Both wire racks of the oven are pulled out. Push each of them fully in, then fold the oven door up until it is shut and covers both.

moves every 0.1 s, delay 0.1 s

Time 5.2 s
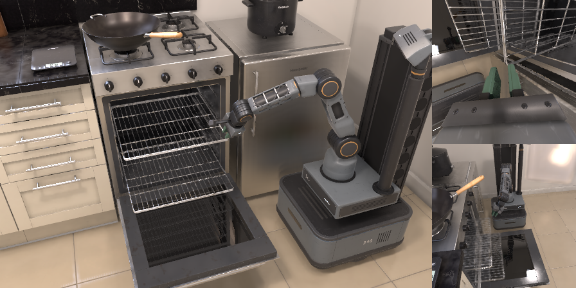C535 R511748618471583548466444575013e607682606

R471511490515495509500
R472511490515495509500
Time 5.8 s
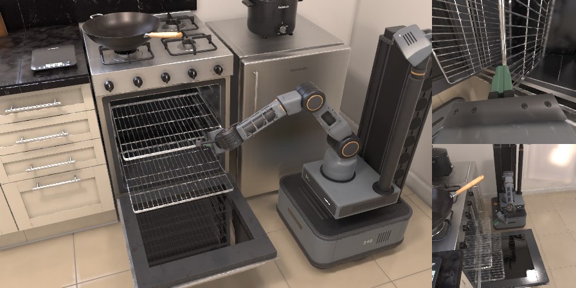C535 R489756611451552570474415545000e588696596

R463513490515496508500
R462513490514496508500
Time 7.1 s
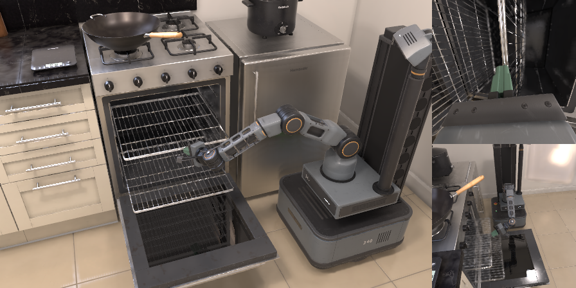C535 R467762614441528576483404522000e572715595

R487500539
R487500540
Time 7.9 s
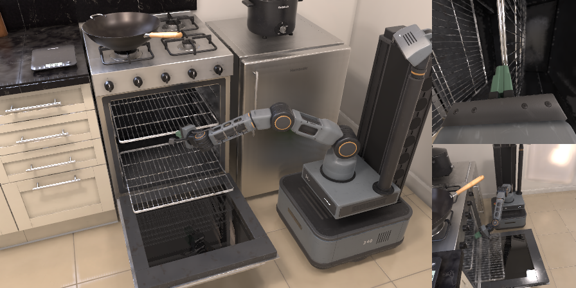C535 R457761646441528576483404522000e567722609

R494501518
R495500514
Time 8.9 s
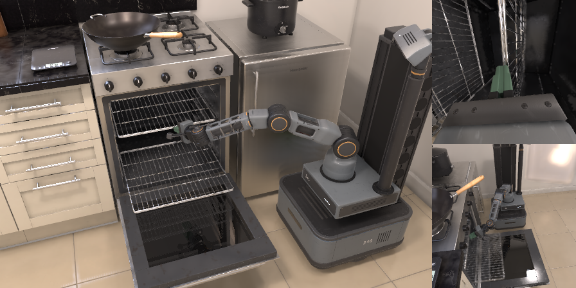C535 R456762654442528577483404522000e566725612

R519516452
R520522455
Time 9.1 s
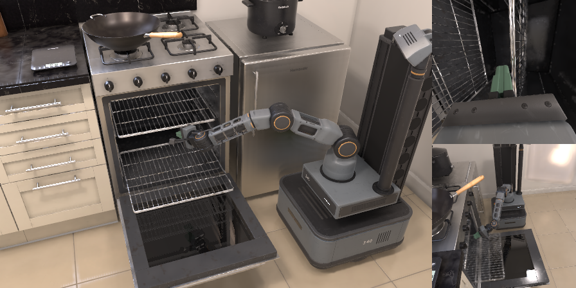C535 R459764644441528576483404522000e567721608

R520525459
R520527461
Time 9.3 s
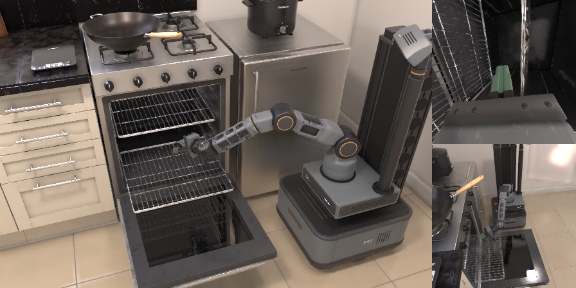C535 R463769634441527576483404522000e569719603

R520528462
R520528463
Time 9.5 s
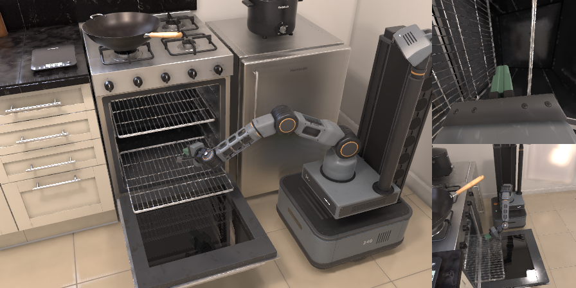C535 R467775625441527576483404522000e569719598

R520529464
R520529464
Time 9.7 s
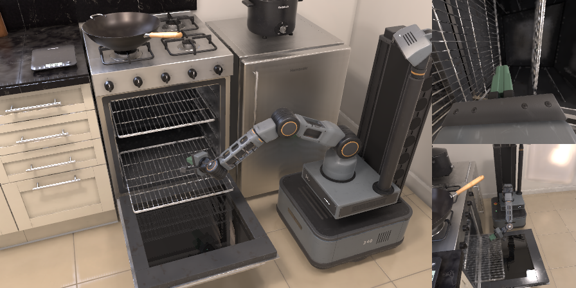C535 R472781616441527576483404522000e570720594

R520528463
R520529463
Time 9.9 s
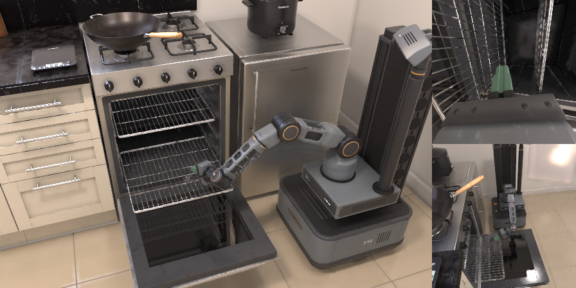C535 R476788608441527576484404522000e570723589

R518533466
R516538472
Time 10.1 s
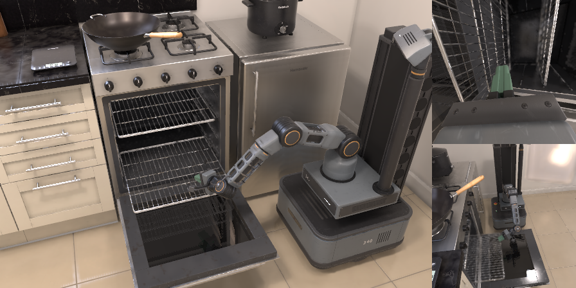C535 R481796598441528576484404522000e570728581

R511543481
R507546490
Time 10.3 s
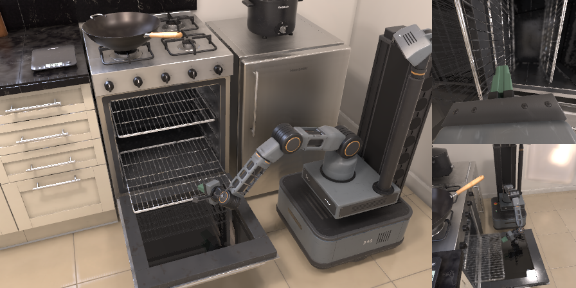C535 R485805592441527576483404522000e569735578

R503539498
R500528502
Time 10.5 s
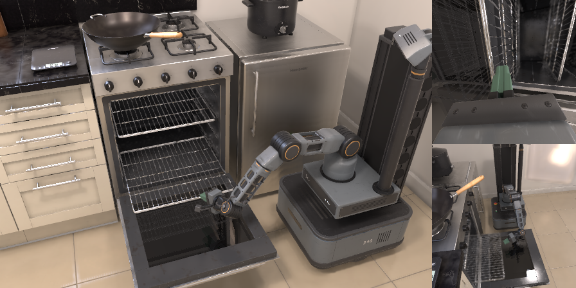C535 R485813591441528576483404522000e569739577

R499515502
R500505501
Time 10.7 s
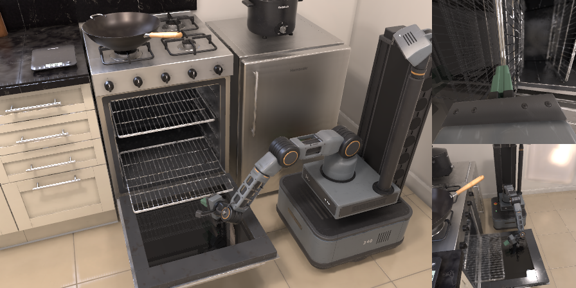C535 R485819591441527576484404522000e568744577

hold
hold
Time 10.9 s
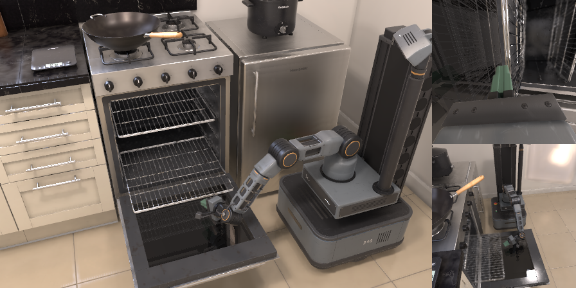C535 R485820591441528576484404522000e568745577

R497500508
R494500517
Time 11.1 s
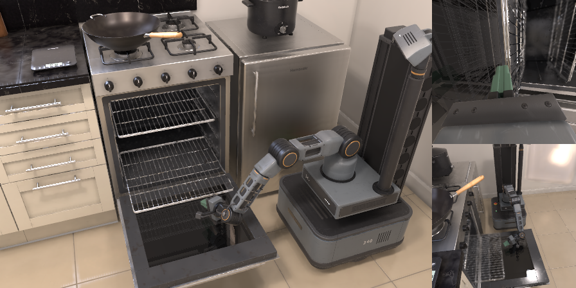C535 R485820591441528576483404522000e567745578

R492500523
R491500526
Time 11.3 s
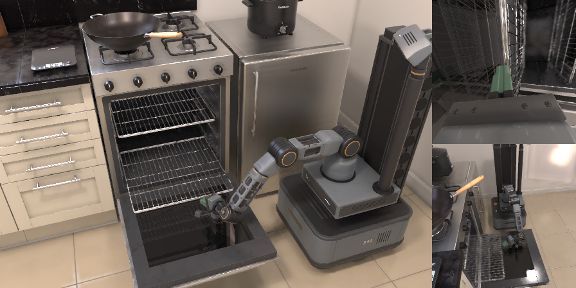C535 R484820595441528576483404522000e567745579

R489500533
R487500537
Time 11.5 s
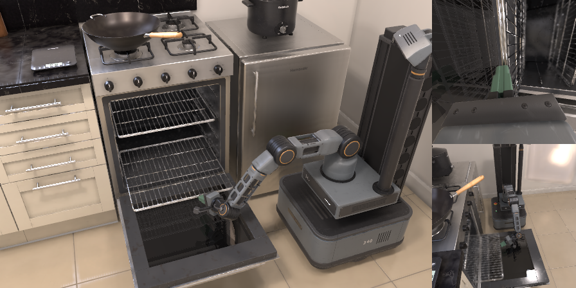C535 R482820602441528576483404522000e565744584

R487500539
R487500539
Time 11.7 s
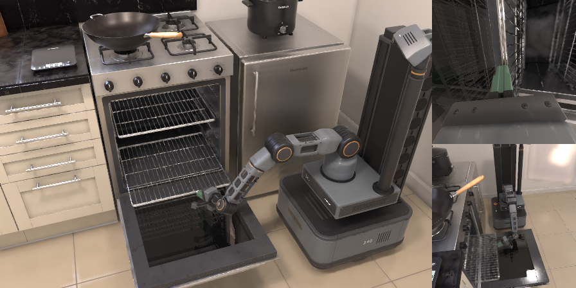C535 R480820609441528576483404522000e564744587

R487500539
R487500539
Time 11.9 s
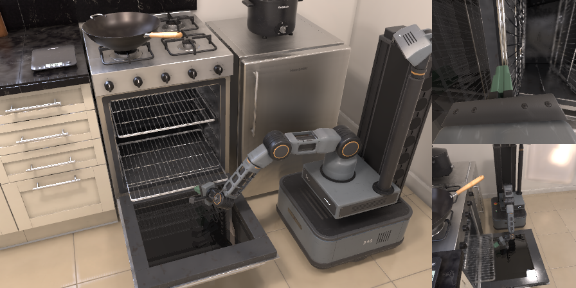C535 R476820619441528576483404522000e562745594

R487500539
R487500539
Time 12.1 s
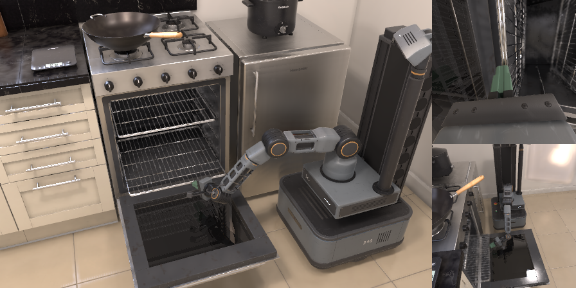C535 R474820626441528576483404522000e561746597

R487500539
R487500539
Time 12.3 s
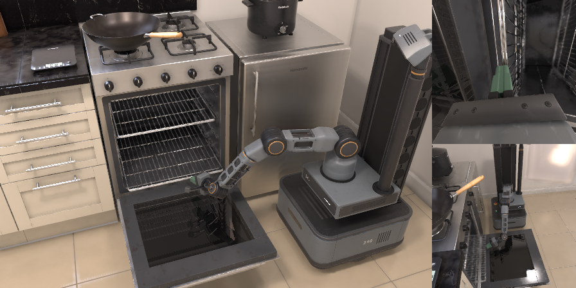C535 R471820635441528576483404522000e561747602

R487500538
R488500536
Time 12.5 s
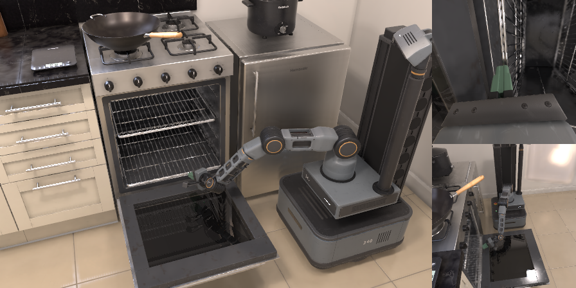C535 R468820643441528576483404522000e560749607

R491500529
R493500521
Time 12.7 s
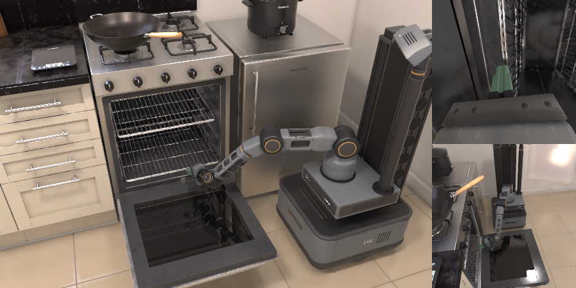C535 R466820652441528576483404522000e560752611

R495500515
R496500512
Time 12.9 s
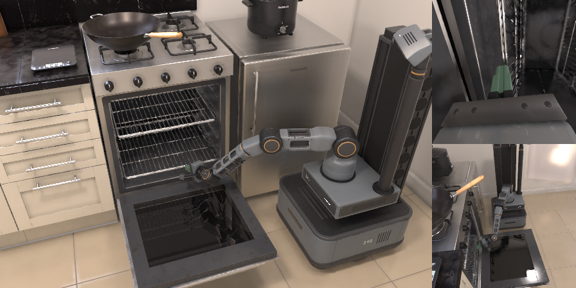C535 R464820656441528576483404522000e560754614

R497500507
hold
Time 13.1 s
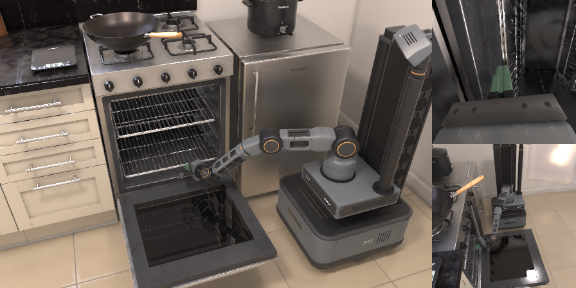C535 R464820658441528576483404522000e560755615

hold
R502500495
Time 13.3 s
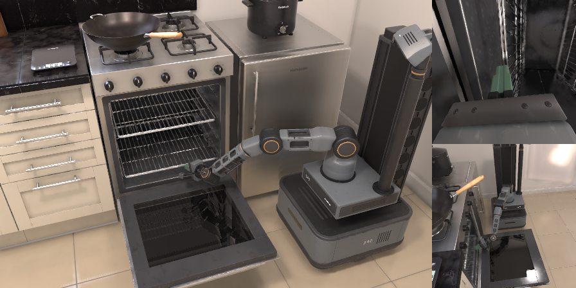C535 R464820658441528576483404522000e560755615

R507500482
R515500465
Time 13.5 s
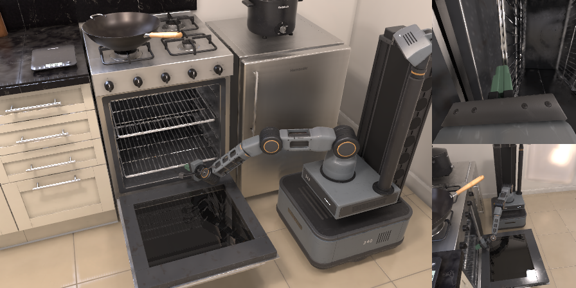C535 R464820658442528576483404522000e560755615

R520498454
R524498452500499500500
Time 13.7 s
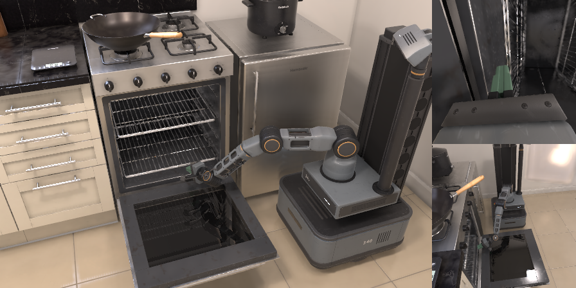C535 R468820648441528576483404522000e560748608

R527498453500499500500
R529498454500498500500
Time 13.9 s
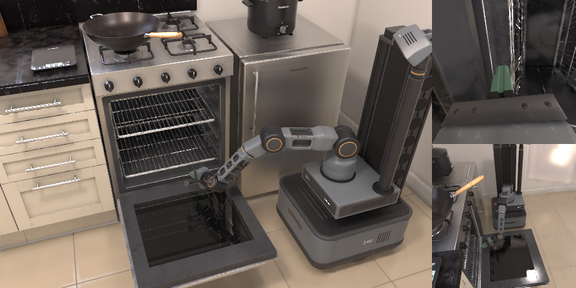C535 R472820640441528575483404522000e560746605

R530497455500498500500
R530497456500497500500
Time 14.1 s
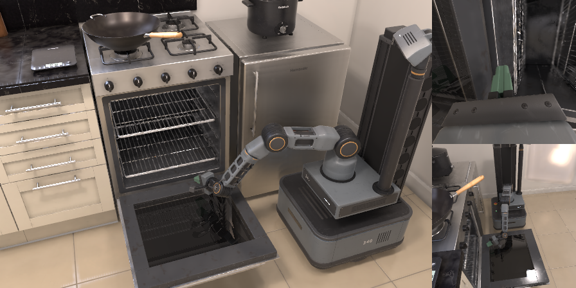C535 R478820630439528574483404522000e562741599

R530498457500497500500
R531498458500497500500
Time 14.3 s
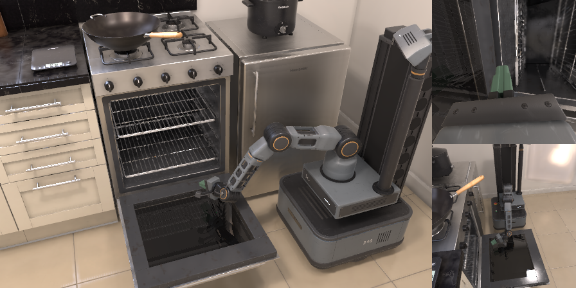C535 R485819620437528573482404521000e564736593

R531497457501497500500
R530497456501497500500
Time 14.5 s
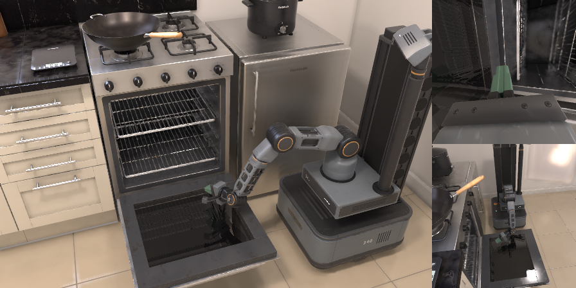C535 R491819611436528571482404521000e566733588

R530498456500497499500
R531498456500496500500
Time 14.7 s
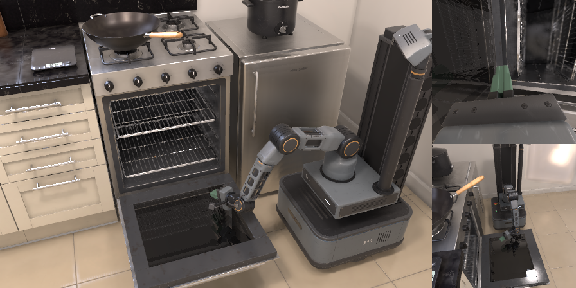C535 R498818601434527570481404520000e569731581

R531498456500496500500
R530497456500496500500
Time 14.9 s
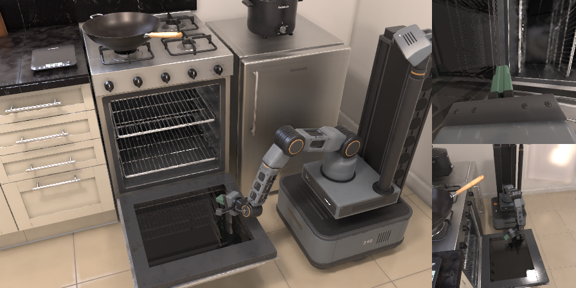C535 R504818591432527568481404519000e573729575

R530497457500496500500
R531498457500496500500
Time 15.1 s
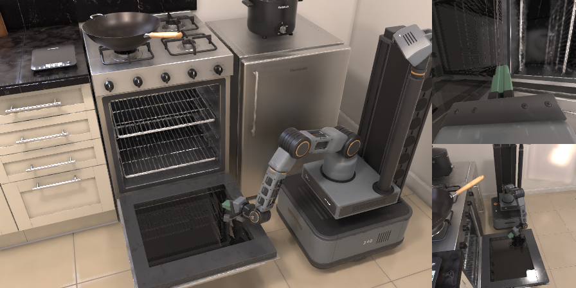C535 R511817581430527565480404519000e577728569

R530498456500496500500
R530497456500496500500
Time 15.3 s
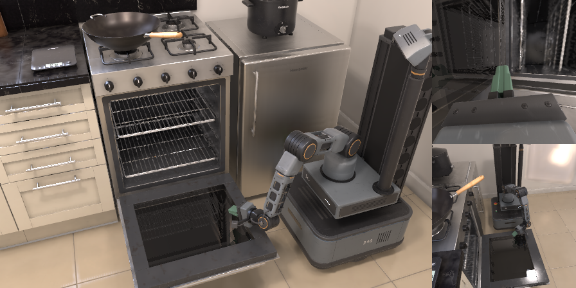C535 R519817569427527563479404518000e584727560

R530498457500497500500
R530498457500497500500
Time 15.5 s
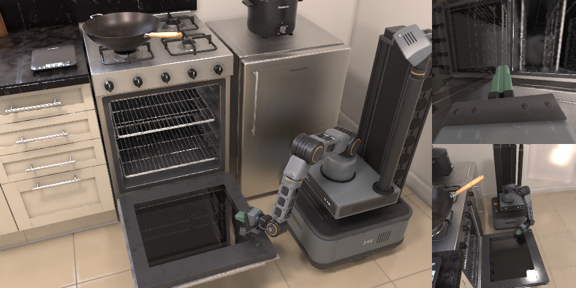C535 R526816559425527560479404517000e590727555

R529498457500496500500
R529498457500496500500
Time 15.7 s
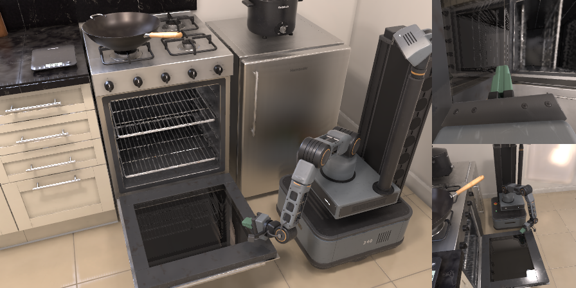C535 R531816552424527559479404517000e593727552

R530498457500496500500
R530499457500497500500
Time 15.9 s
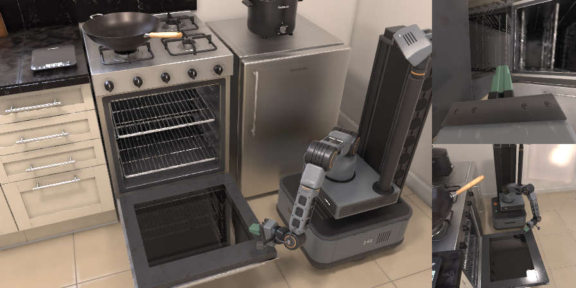C535 R539815540422527556478404516000e601728546

R529501458500497500500
R528507459500497499500
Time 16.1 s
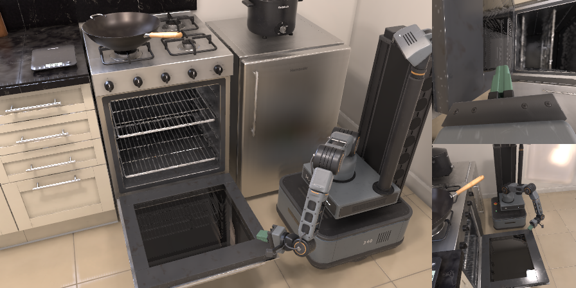C535 R545815530421527554478404516000e607731542

R527516462500497499500
R522529469500498500500
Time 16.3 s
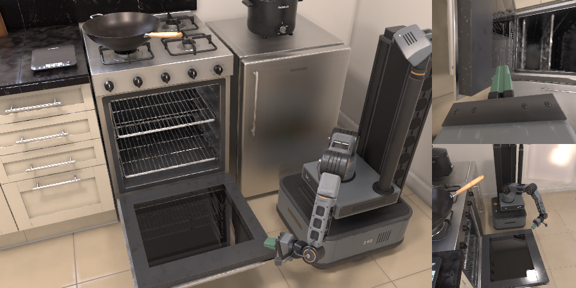C535 R550816523420528553477404515000e609733540

R516541478
R508549489500499500500
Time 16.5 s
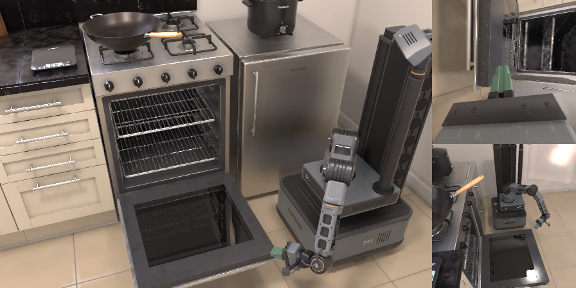C535 R555822516419528552477404515000e613740537

R502552498
R499552504
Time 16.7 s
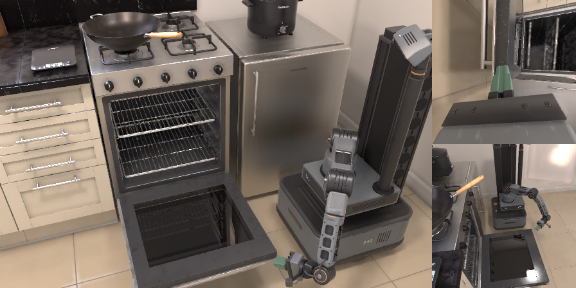C535 R557836513419527552477404514000e614757535

R496551507
R490546512
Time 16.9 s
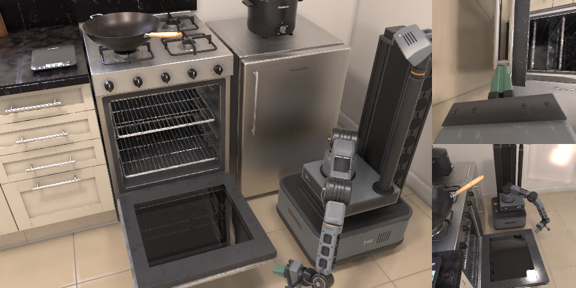C535 R557847514419527551477404514000e614769536

R485538517
R484526517
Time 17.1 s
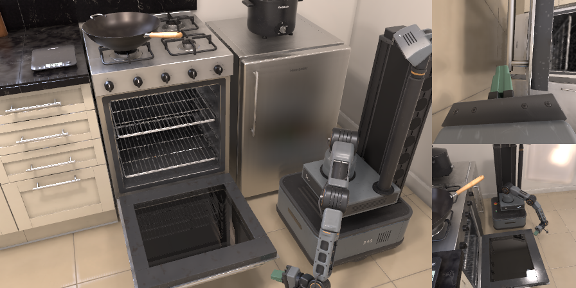C535 R555855516419527551477404514000e613773538

R488516513
R493507507
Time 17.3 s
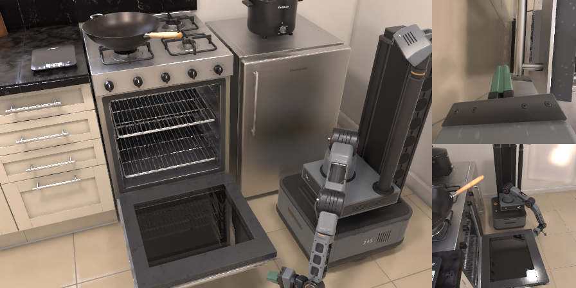C535 R551862520419527551477404515000e610780541

hold
hold
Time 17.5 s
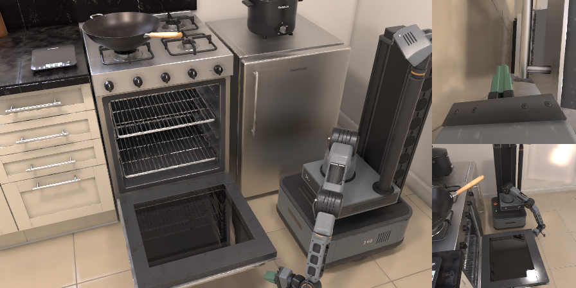C535 R550863521419528551477404514000e610780541

R500500500
R498500501
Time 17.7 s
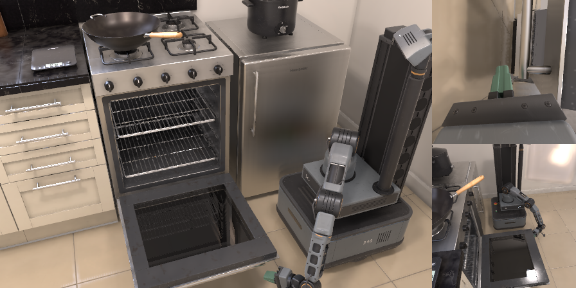C535 R550863521419528551477404515000e610780541

R491500505501500502500
R483501509502500504500
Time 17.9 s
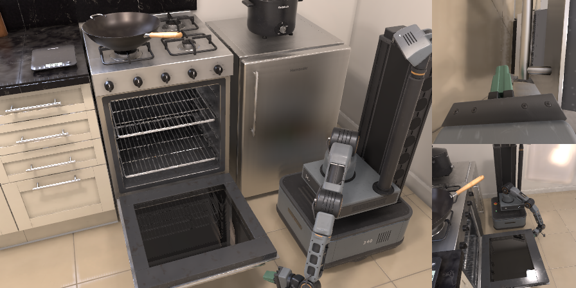C535 R548863522418526551478404514000e609781542

R478502511503500505500
R477501511503500505500
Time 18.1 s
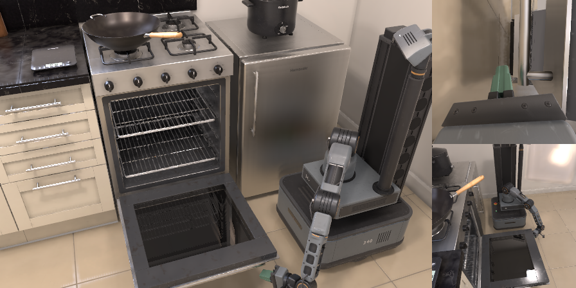C535 R543863525417522552481402512000e607784544

R480494510502500503500
R484485508501500502500
